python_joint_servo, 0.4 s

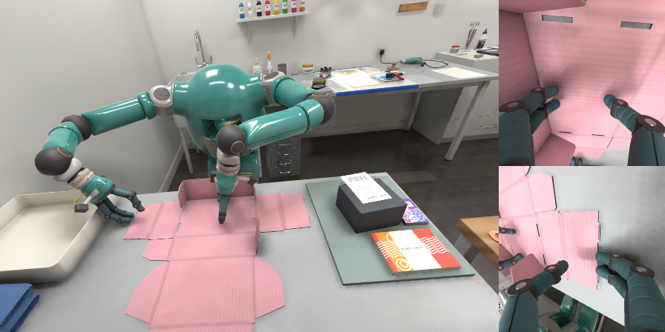R joints 84 81 -45 90 -63 78 -61, 550 -258 833, 0 54 -84, -2 -84 -54, 39, tips 0 -29 145, 12 28 146, -12 28 147. L joints 116 47 -73 85 -80 79 63, 556 12 821, -4 -25 -97, 100 -1 -4, 65, tips 0 41 146, 12 -41 147, -12 -40 147. Torso joints 330. Base. Camera 1044 119 1293, -83 -2 -56, 4 99 -9
right.servo_j([1.459, 1.414, -0.788, 1.575, -1.108, 1.363, -1.071])
right.gripper.move(0.039)
right.move_thumb(0.000, -0.029, 0.145)
right.move_index(0.012, 0.028, 0.146)
right.move_middle(-0.012, 0.028, 0.147)
left.servo_j([2.017, 0.820, -1.273, 1.486, -1.394, 1.386, 1.094])
left.gripper.move(0.065)
left.move_thumb(0.000, 0.041, 0.146)
left.move_index(0.012, -0.041, 0.147)
left.move_middle(-0.012, -0.040, 0.147)
torso.move(0.330)
base.move(0.000, 0.000, 0.000)

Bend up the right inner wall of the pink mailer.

right.servo_j([1.450, 1.407, -0.792, 1.573, -1.116, 1.352, -1.075])
right.gripper.move(0.040)
left.servo_j([2.000, 0.813, -1.283, 1.477, -1.403, 1.373, 1.085])
left.gripper.move(0.069)
left.move_thumb(0.000, 0.046, 0.146)
left.move_index(0.012, -0.038, 0.148)
left.move_middle(-0.012, -0.041, 0.147)
